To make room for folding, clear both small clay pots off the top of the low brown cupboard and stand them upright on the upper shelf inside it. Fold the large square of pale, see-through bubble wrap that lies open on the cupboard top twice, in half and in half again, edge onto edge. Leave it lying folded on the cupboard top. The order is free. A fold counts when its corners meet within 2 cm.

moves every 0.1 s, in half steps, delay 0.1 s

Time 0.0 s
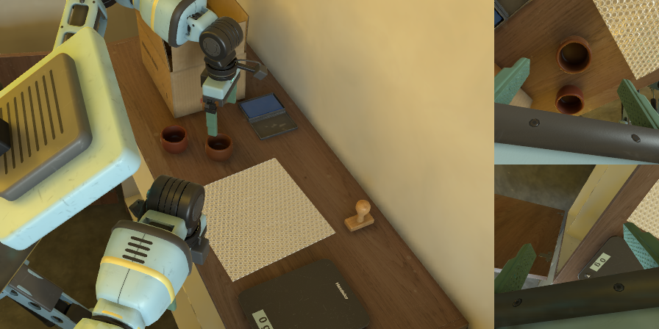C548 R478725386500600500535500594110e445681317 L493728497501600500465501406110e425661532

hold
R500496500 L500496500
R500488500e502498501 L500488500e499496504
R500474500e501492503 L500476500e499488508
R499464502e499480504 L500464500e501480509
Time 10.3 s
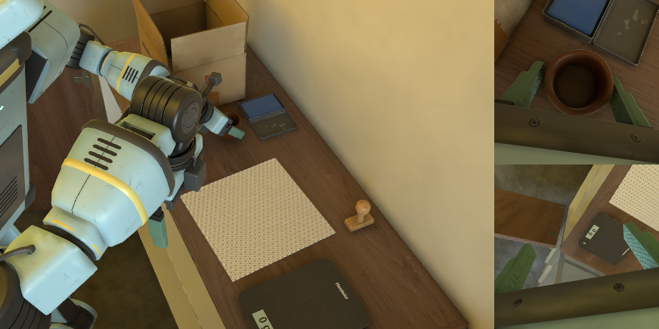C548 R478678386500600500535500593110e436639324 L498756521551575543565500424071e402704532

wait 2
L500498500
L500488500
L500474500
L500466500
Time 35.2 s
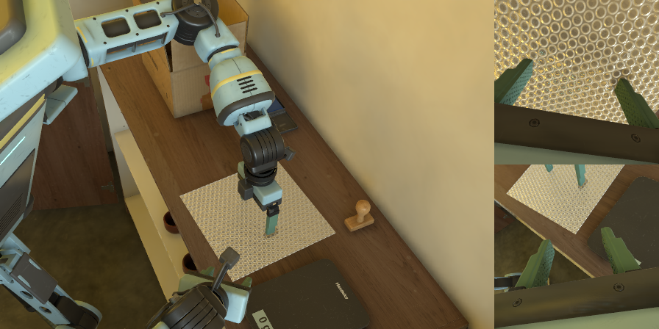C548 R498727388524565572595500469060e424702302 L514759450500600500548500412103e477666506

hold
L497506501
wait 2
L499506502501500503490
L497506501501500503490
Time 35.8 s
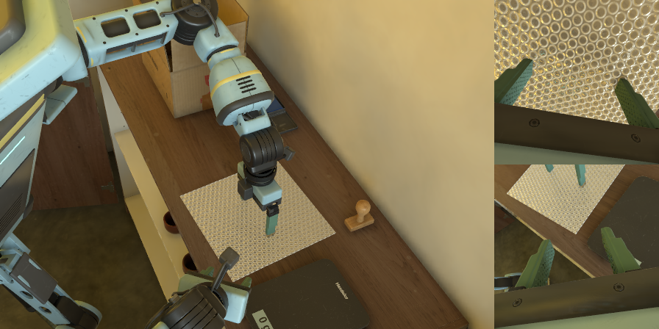C548 R498727388524565572595500469060e424702303 L513759450500600500548500412104e477666507

L497506501502500501490
L497506501502500501492
hold
hold
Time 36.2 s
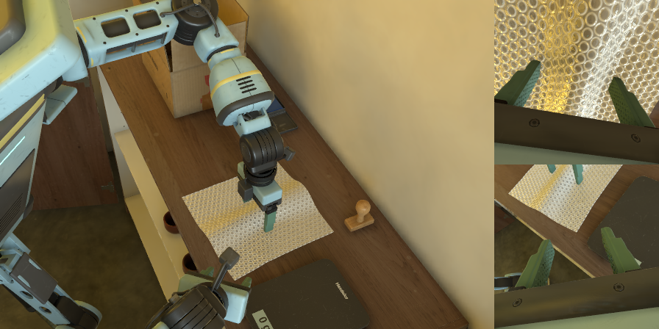C548 R498727388524565572595500469060e424702303 L514759450501600500548499412086e477666507

L497506503501500503490
L497506503501500503490
L499506504502500501494
hold
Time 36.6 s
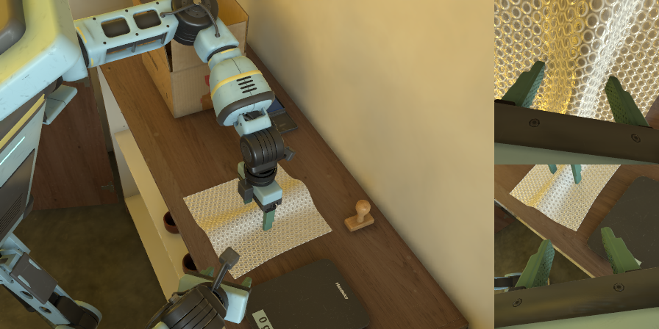C548 R498727388524565572595500469060e424702303 L514759450500600500548500412071e477666507

hold
L497506503501500503490
L497506503501500503490
L497506501502500501494
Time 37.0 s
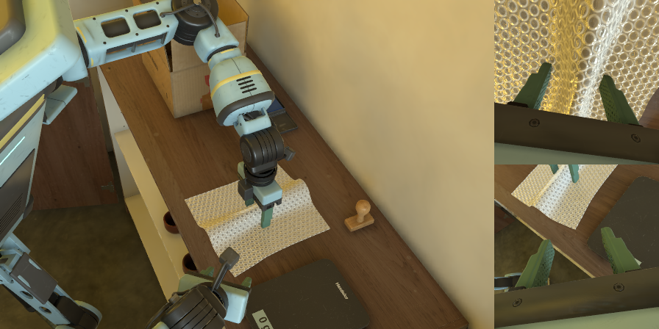C548 R498727388524565572595500469060e424702303 L514759450500600500548500412061e477666507

hold
L497506503501500503490
L497502503501500503490
L499498504502500501490
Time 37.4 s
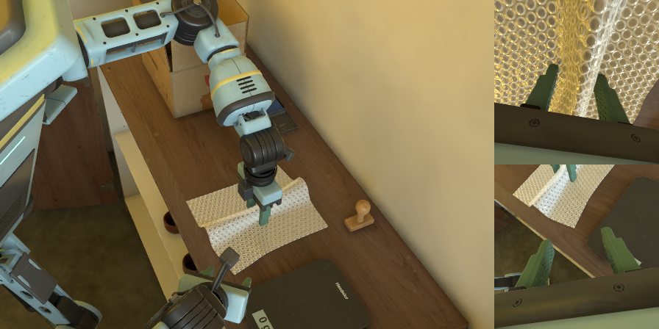C548 R498727388524565572595500469060e424702303 L513759450500600500548500413045e477666506

L499494502500500500490
L500488500500500500490
L500484500500500500490
L500484500500500500490
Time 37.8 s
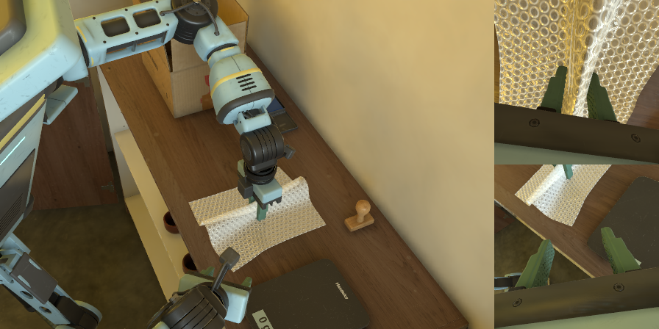C548 R498727388524565572595500469060e424702302 L513757450500600500548500412025e477666507

L500484500500500500490
L500484500500500500492
L500488500500500500492
L500488500
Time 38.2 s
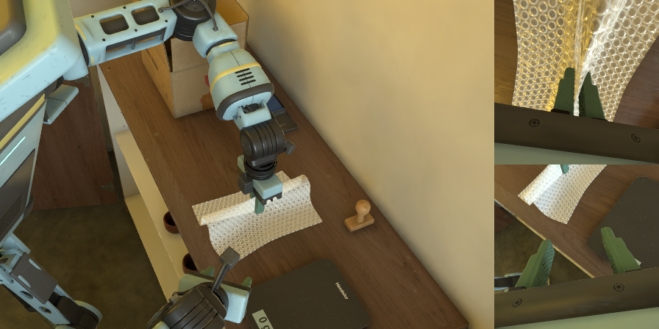C548 R498727388524565572595500469060e424702302 L513754450500600500548500413007e476665508

L500482500
L500472500
L501456498
L500442500e494472506
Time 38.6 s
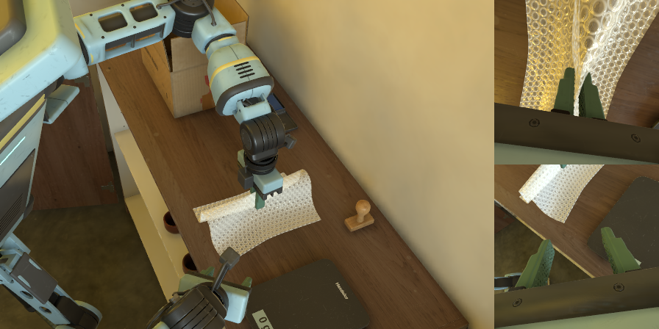C548 R498727388524565572595500469060e424702303 L513749450500600500548500412007e476663509

L500434500e490470511
L500434500
L500450500
L500466500
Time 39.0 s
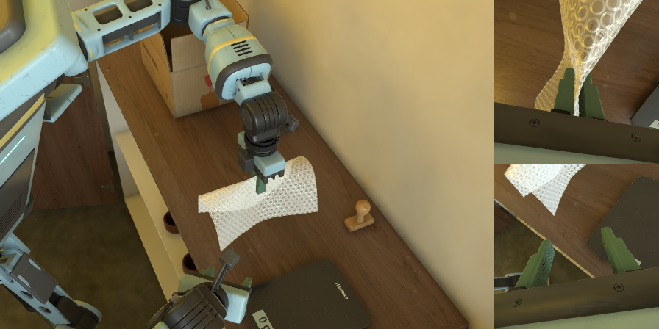C548 R498727388524565572595500469060e424702303 L513735450500600500548500412007e473658512

L500484500
hold
hold
hold
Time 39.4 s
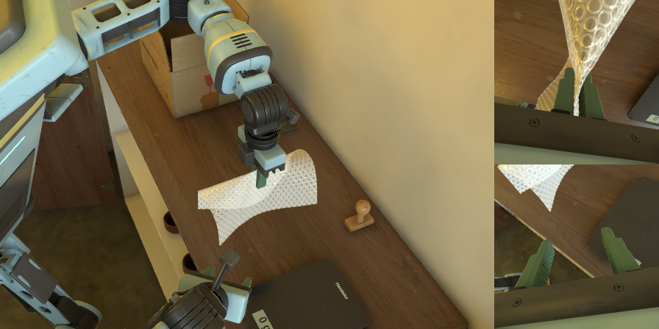C548 R498727388524565572595500469060e424702303 L513732450500600500548500412007e473657512

hold
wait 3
L502500494496500499500
L502500488489500496500
L502500480482502492500
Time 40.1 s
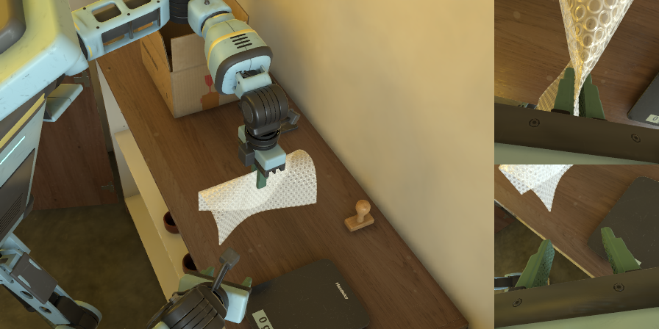C548 R498727388524565572595500469060e424702303 L513732449501600499548499412007e473657512

L505500472475502487500
L507500466470502484500
L506500464468502483500
L506498464468504483500
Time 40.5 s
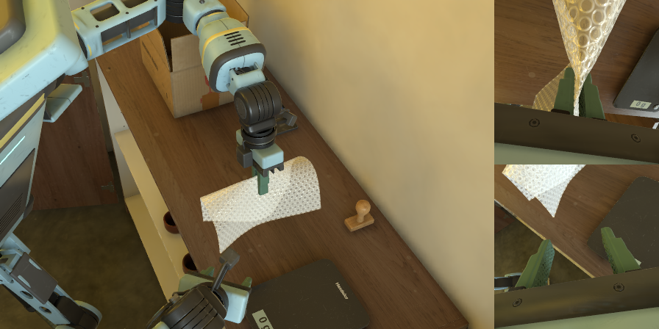C548 R498727388524565572595500469060e424702303 L515732444509598482546480414007e470659517

L506498464467504485500
L507496465465502484500
L506496464466502482500
L506496464466502482500
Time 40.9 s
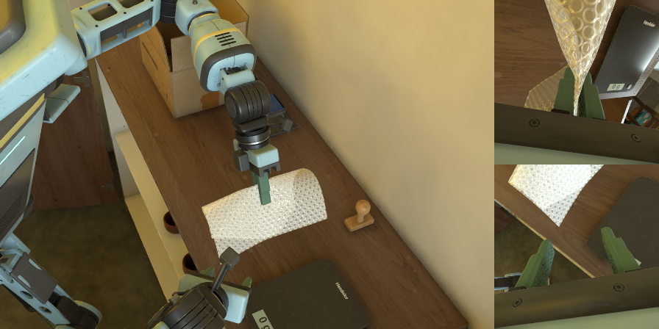C548 R498727388524565572595500469060e424702303 L516731436520589459540454421007e465663522

L506496464466502482500e487508513
L507496466468502483500e491510508
L504498470469504486500
L494522492475502487500
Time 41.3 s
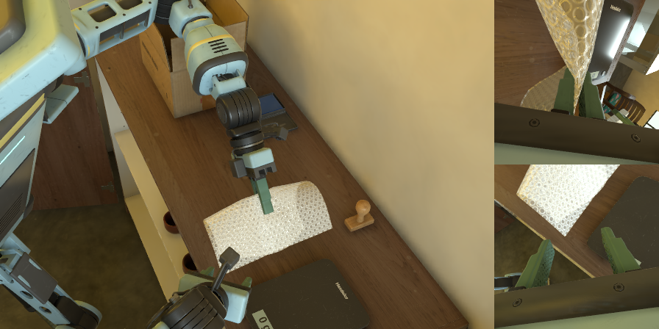C548 R498727388524565572595500469060e424702303 L517730428529573438531431434007e463666525

L488548517484500491500
L480566536496500499500
R501500503 L479572546507502504500
R504504514 L479570546515500507500
